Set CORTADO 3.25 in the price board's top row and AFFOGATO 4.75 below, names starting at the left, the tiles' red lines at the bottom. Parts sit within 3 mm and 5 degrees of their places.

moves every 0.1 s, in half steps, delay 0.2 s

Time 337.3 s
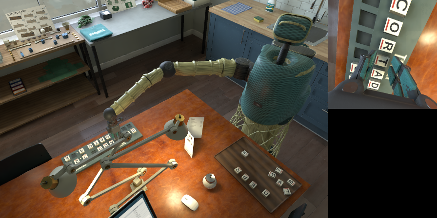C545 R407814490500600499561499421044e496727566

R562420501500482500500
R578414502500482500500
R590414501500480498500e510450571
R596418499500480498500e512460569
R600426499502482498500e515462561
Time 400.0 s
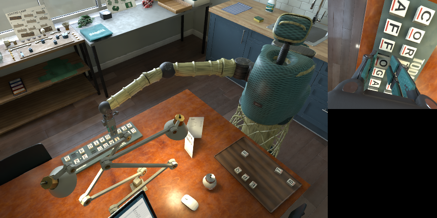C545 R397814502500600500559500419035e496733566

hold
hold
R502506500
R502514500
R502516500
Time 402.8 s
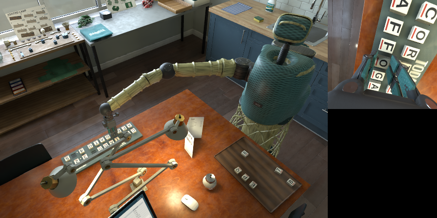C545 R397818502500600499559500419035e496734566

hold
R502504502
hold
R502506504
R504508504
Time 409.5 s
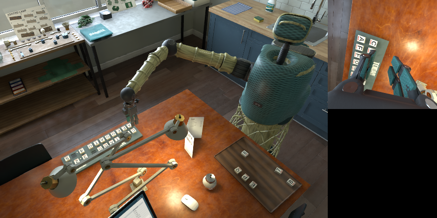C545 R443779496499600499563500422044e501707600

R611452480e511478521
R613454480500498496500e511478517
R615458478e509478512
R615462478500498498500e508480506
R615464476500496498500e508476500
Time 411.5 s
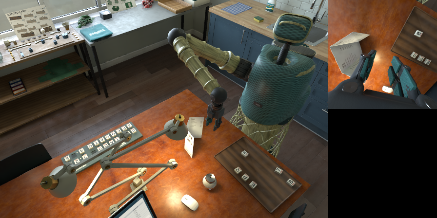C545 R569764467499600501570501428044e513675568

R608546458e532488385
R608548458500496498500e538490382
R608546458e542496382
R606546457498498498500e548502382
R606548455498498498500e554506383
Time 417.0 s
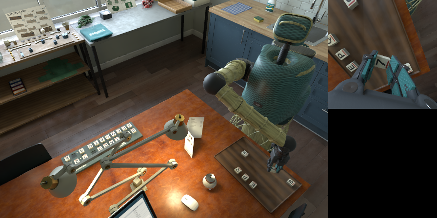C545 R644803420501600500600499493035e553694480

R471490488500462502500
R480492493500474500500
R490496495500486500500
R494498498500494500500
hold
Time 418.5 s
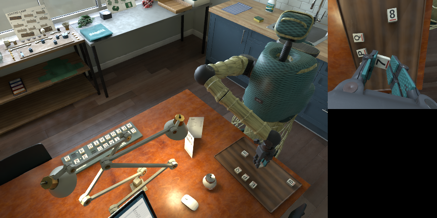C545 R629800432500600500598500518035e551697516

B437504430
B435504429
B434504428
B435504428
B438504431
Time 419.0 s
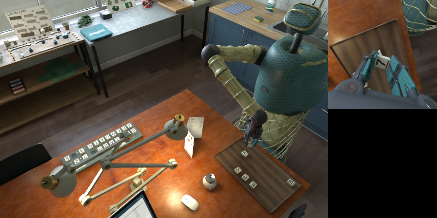C545 R625800472500600500600500491035e573697574

B443504437
B449503444
B456502453
B465502462
B475501472
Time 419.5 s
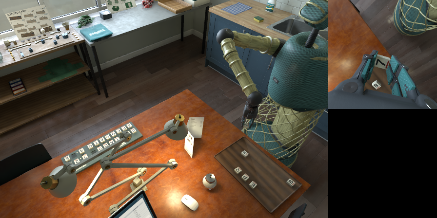C545 R631800508500600500594500467035e604697617

R498502498 B485501485
R500502494 B495501493
B504500493
B511500486
B518500477
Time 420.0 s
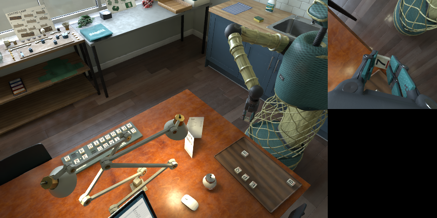C545 R635800517500600500592500461035e612696626

R498500504 B525500468
B531499460
B537499454
R498500502 B543498449
B548498442
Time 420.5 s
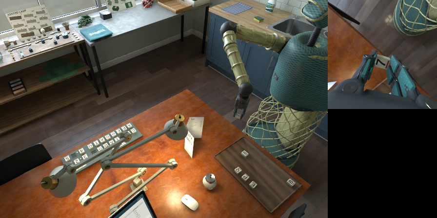C545 R615800530500600500587500451035e602696642

B552497438
R500500502 B556496433
B561496430
B564495427
B566495423
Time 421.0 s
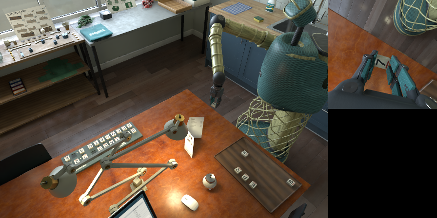C545 R575800564500600500574500433035e589696678

B568495423
B569495422
B569494421
B569494421
B568495424
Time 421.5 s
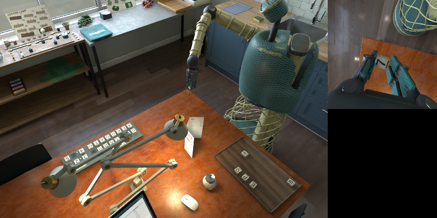C545 R537800620500600500551500414035e585697726

B567495426
B565495427
B562495431
B558496435
B554496440
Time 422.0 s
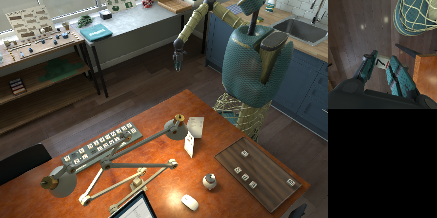C545 R518800685500600500523500403035e594697771

B550497444
B545497451
B539497456
B533498463
R500498496 B527498471
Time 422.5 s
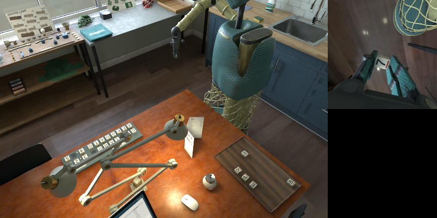C545 R516800736500600500501500400035e609697802

R498500496502500500500 B521499478
B514499486
R498498496 B507499492
R500498496
hold
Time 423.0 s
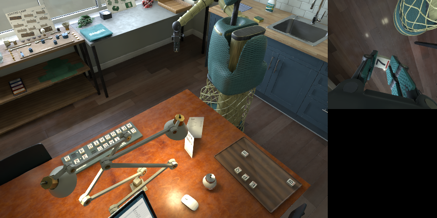C545 R519800757500600500492500400035e614696812

hold
hold
B501500502
B504500507
B508500514
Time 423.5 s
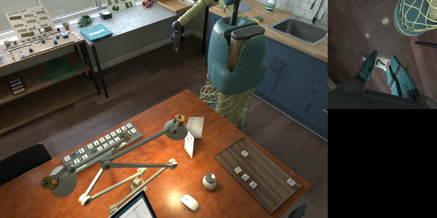C545 R519800757500600500491500400035e614696812

B512500521
R498500500 B517500529
R498500498 B522501537
B525501544
B529502549
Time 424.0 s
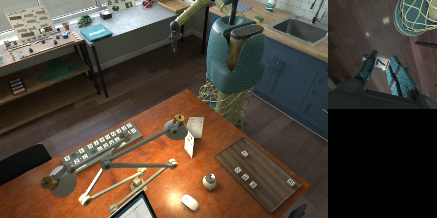C545 R510800755500600500498500400035e598696817

B533502556
B536502560
R498502498 B540503565
R498500498 B543503570
B545504572
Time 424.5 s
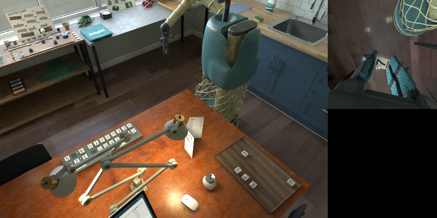C545 R485800745500600500518500402035e558696824

B547504575
R500500498 B549504576
B551505579
B552505581
B553505580
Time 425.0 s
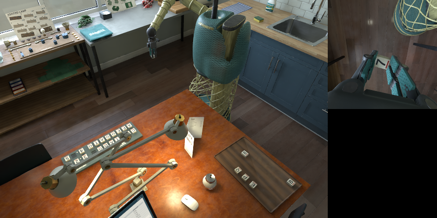C545 R454800723500600500545500411035e501696818

B554505580
B553505580
B553505580
B553505579
B551505577
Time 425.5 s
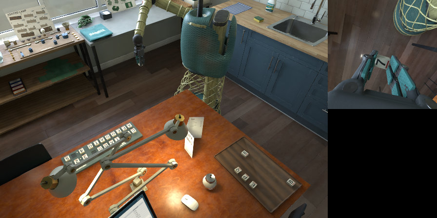C545 R428800689500600500571500429035e442696794

B549504574
B548504571
B546504570
B544504566
B541504562
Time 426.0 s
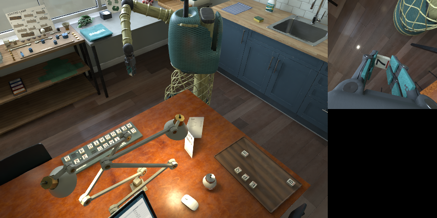C545 R415800651500600500589500454035e397696756

B537503556
B534503549
R500498502 B531502545
B527502538
B523502533
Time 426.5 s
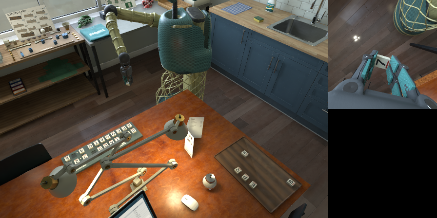C545 R413800620500600500597500476035e372696720

B519502526
B515501519
R500500502 B511501513
B506501508
R500498502
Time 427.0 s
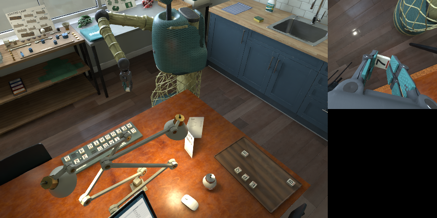C545 R414800604500600500599500487035e363696701

hold
hold
hold
hold
hold
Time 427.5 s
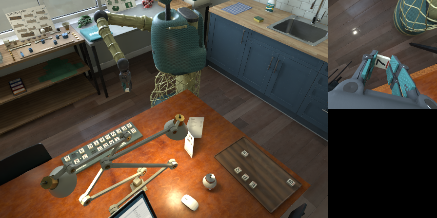C545 R413800603500600500599500488035e362696701

hold
hold
B501500501
B504500506
B510500515
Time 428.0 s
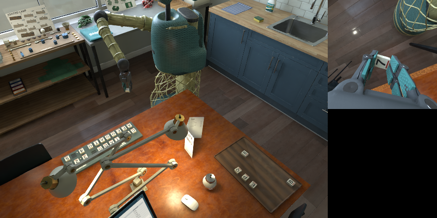C545 R414800603500600500599500488035e362696700

B517500524
R500502496 B524501531
B530501539
B536501545
B540501554
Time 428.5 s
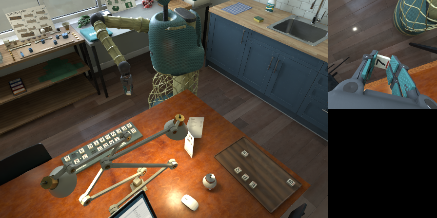C545 R418800589500600500600500499035e355696676

R500502498 B544502561
B547502567
B549502571
B550502574
B550502575
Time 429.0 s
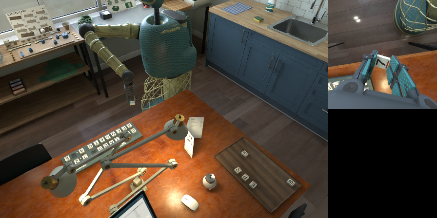C545 R430800558500600500597500523035e347696625

B550502575
B548502573
B544502569
B540502563
B536502556
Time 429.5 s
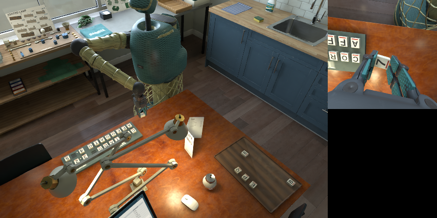C545 R453800527500600500587500550035e354696569

B531501548
B525501538
B518500529
R500498502 B511500518
R498498502 B505500509
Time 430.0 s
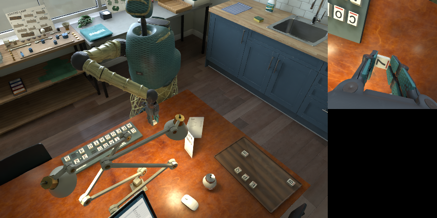C545 R472800511500600500576500565035e366696538

R498498502
hold
hold
hold
hold
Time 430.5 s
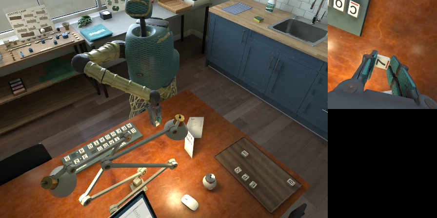C545 R474800510500600500575500567035e367696536

hold
R484500495500492500500
R467502488500484500500
R445500479500478500500e449512511
R429498474500474500500e435514517
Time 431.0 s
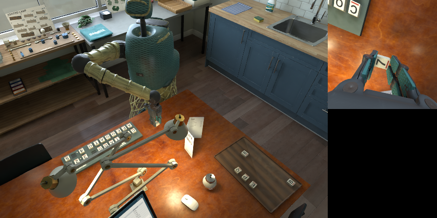C545 R472800509500600500572500570035e364696537

R410494467500470500500e419512526
R396490461500470500500e414510532
R388486458500470500500e412510538
R388486458500470502500e418512540
R388490458500470502500e424514540
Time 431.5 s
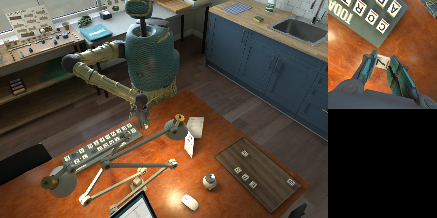C545 R448798500501600500551500586035e341700544

R388490458500470502500e428514540
R388492458500470502500e432514541
R388496458500470502500e438516541
R388498458500470502500e444516539
R388500458500470500500e448518537
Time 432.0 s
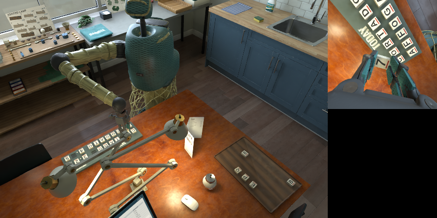C545 R417796489500600500523500597035e321705556

R388502458500470500500e450520537
R388504458500470502500e456526532
R388506458498470502500e462520530
R388508458498470502500e467518528
R390512460500470502500e471526523
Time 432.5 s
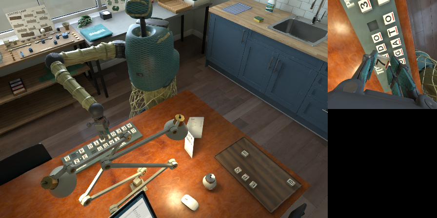C545 R385796477500600500494500600035e308711566

R390516458500470502500e475528519
R392522458498470500500e479528515
R394526461498470500500e483528511
R408530465500470502500e490530505
R427532472500470502500e494528502
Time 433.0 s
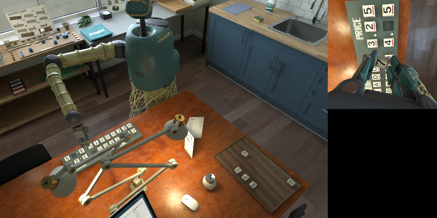C545 R354801465501600500466500594035e301719570

R449534479498474502500e496524500
R465530486498478502500e498520498
R480524491500484502500
R492518496500488500500
R500510498
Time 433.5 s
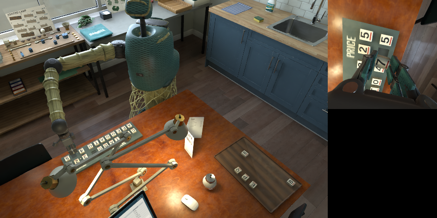C545 R337809459500600500444500583035e301725570

R502506500
R502504500
hold
hold
hold
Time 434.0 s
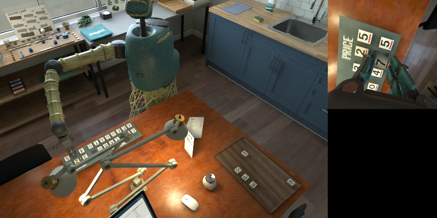C545 R337812459500600500440500580035e301726569

R500510496
R498520494
R500522496
R500518500
R500514500
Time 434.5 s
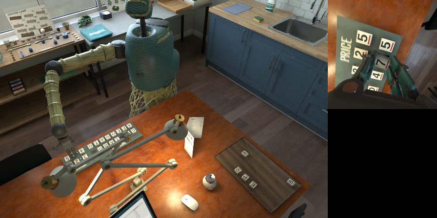C545 R337816458500600500440500580035e302728568

R502510500
R502510500e498510502
R502510500
hold
R502502500
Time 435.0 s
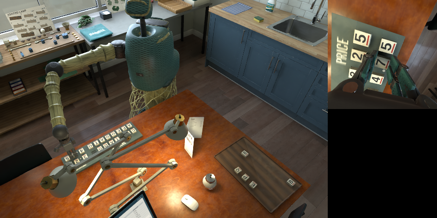C545 R336819458500600500441500580035e302730568

hold
hold
R500502500500500500510
R502502500500500500509
hold
hold
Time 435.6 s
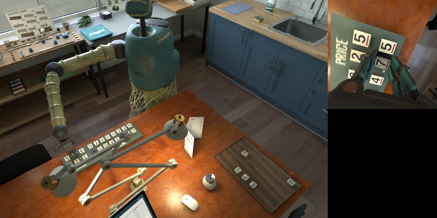C545 R337819458500600500441500580045e302730568

R500492500
R500484500
R500472502
R502458504
R504442508e491478514
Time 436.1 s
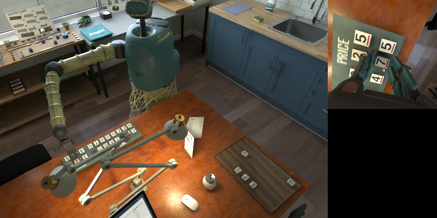C545 R336816458500600500441500580045e301728569

R507428518
R510420535
R517416553e474454547
R524420569e469460554
R526430581e467462560
